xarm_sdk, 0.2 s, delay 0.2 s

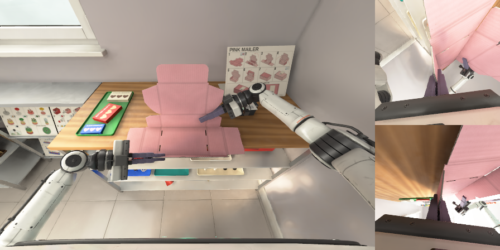R 569 -69 932, -10 86 -50, -98 -1 18, 3. L 384 102 906, 25 -89 -38, 83 0 55, 3. Base. Head 0 48. Camera 149 0 1357, 67 0 -74, 0 -100 0
right.set_servo_cartesian([569.1, -69.1, 932.1, 160.4, 57.7, -106.3])
right.set_gripper_position(18)
left.set_servo_cartesian([384.4, 102.1, 906.2, 124.3, 48.2, 42.8])
left.set_gripper_position(19)
base.move(0.0, 0.0, 0.0)
head.move(-0.1, 48.0)

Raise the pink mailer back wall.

right.set_servo_cartesian([575.1, -68.5, 910.0, 168.0, 58.4, -100.1])
right.set_gripper_position(2)
left.set_servo_cartesian([414.4, 101.6, 904.1, 165.3, 62.6, 77.5])
left.set_gripper_position(0)
base.move(0.1, 0.0, 0.0)
